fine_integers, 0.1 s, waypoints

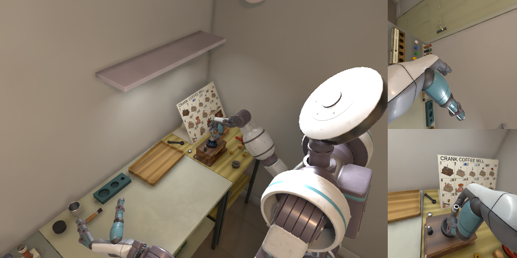R 670 -315 958, 22 32 -92, 85 -52 3, 4, tips 24 39 133, 27 71 136, 9 56 79. L 541 543 1251, 88 -47 11, -47 -80 36, 119, tips 21 14 152, 30 -130 154, 6 -130 154. Base. Camera 38 754 2001, 46 -63 -63, -79 -62 4
66984,-31528,95834,-25395,-14402,-5392,386,2391,3886,13286,2702,7069,13564,894,5556,7880,54059,54323,125097,17605,-1087,17875,11900,2140,1350,15194,2994,-12958,15361,579,-13009,15449,0,0,0

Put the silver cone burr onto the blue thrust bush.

66866,-31592,93136,-25359,-14359,-5351,0,2522,4460,13069,2810,6397,13283,895,5558,7871,54042,54262,125209,17626,-1086,17894,11900,2135,1349,15194,2995,-12955,15362,579,-13005,15449,-25,30,1
